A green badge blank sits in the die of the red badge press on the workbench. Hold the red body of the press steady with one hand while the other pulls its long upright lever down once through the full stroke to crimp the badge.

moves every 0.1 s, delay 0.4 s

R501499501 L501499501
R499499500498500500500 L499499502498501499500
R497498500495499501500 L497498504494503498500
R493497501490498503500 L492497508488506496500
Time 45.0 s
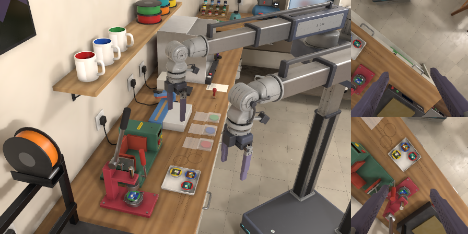C534 R500667505500600500550500413080e522605517 L543667431500600500550500413080e564605444

R489495501485497504500 L488494512483510493500
R486492502482496505500 L484489514478513492500
R484489501480496506500 L481484514476514492500
R484485501479497507500 L480478514474514491500
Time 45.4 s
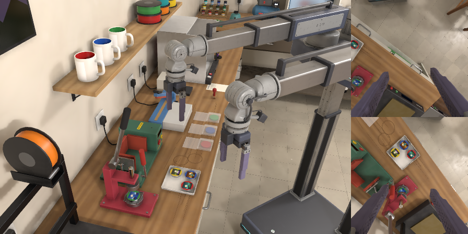C534 R499667505499600496551497414080e521605519 L541667432502600495548494412080e563605446

R485482502480497507500 L480472514474514491500
R486479502480497508500 L479467514474514492500
R486476502481497508500 L479463514474514492500
R487474503481497508500 L479458515474514491500
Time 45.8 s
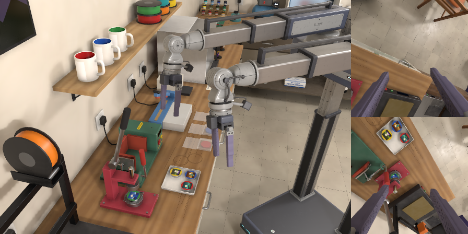C534 R492664505493595470556479420080e520605532 L534663437509593464529463412080e554605466

R487472504481497507500 L479455516474514491500
R487469505481497507500 L478452517474514491500
R486466506481496507500 L477449519473514491500
R484464507481496507500 L477447521474514491500
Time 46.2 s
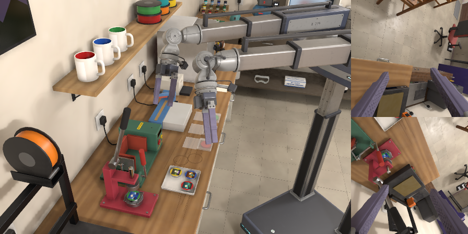C534 R486656506485582445562465430080e520605547 L525650443509572431506430428080e545605489

R481463508481496507500 L477446522474514490500
R480465509483497507500 L477450522476513491500
R482469510486497506500 L480457519480512492500
R486477508490497505500 L485468513485509494500
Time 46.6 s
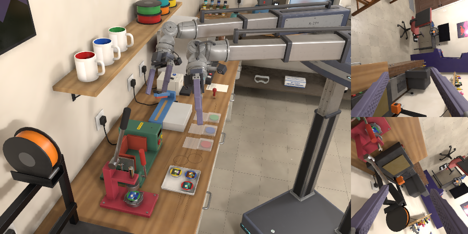C534 R480644508481563424570454445080e517605560 L516631451500541409484410459080e541605508

R491484505493498503500 L491478508490506496500
R496490501 L495486504494503498500
R499495500
R501498500500500501500
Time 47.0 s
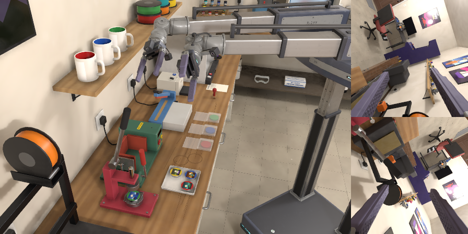C534 R472632512480543412576450459080e510605570 L506613460486513402468405492080e540605521

hold
hold
hold
hold
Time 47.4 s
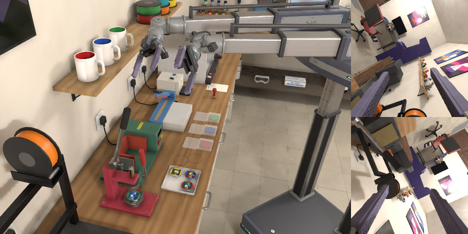C534 R470629513481538410578450462080e507605573 L504609462483506402466406500080e540605523

R503498499 L503498498
hold
hold
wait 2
R501500499 L502500500
